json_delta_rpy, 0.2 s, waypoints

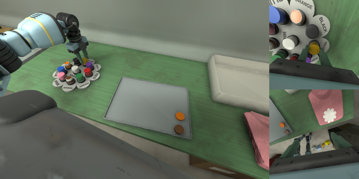R 394 -303 1083, 0 0 -100, 0 -100 0, 110. L 557 553 905, 0 1 -100, 100 0 0, 36. Base. Head 25 52. Camera 179 32 1314, 56 26 -78, 42 -91 0

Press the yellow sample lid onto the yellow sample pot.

{"right": {"position": {"x": -0.1, "y": -0.1, "z": 0.1}}, "left": {"position": {"x": 1.1, "y": -0.5, "z": 4.1}, "rotation": {"roll": 0.0, "pitch": -0.1, "yaw": 0.0}, "grip": 0.27}, "base": {"forward": -0.1, "left": 0.0, "turn_left": 0.0}}
